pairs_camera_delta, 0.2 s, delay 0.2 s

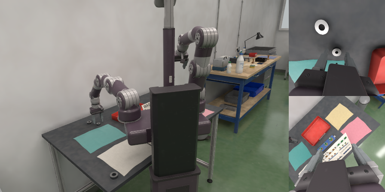R 222 -199 1376, -8 62 78, 98 -10 17, 94. L -372 201 1612, 5 94 34, 85 -22 47, 53. Base. Camera 761, -4 -94 -34

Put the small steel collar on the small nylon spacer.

R: position x=+0 y=+0 z=+0 | L: position x=+1 y=+20 z=+7 | base forward=+0 left=+0 turn_left=+0.0
